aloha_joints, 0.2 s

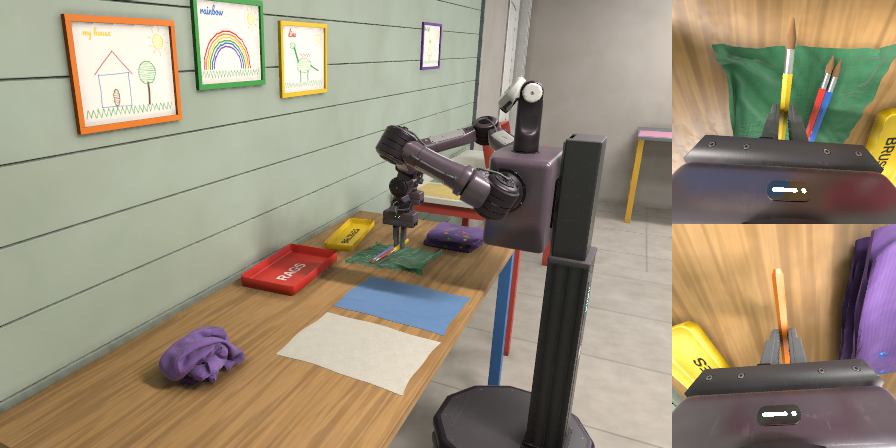R joints 114 43 -125 89 -73 18 43, 535 -282 839, 0 0 -100, -100 0 0, 12. L joints 116 12 -117 103 -64 21 91, 436 15 845, -1 0 -100, 100 4 -1, 12. Torso joints 612. Base. Camera -280 1641 1486, 49 -82 -31, -86 -51 0
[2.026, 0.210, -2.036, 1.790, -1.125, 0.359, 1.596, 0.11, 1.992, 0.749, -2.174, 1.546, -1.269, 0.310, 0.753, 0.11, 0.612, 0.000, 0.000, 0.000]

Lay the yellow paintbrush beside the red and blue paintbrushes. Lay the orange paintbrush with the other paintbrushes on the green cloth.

[2.006, 0.119, -2.073, 1.656, -1.091, 0.384, 1.515, 0.07, 2.004, 0.749, -2.171, 1.545, -1.284, 0.319, 0.749, 0.07, 0.612, 0.000, 0.000, 0.000]
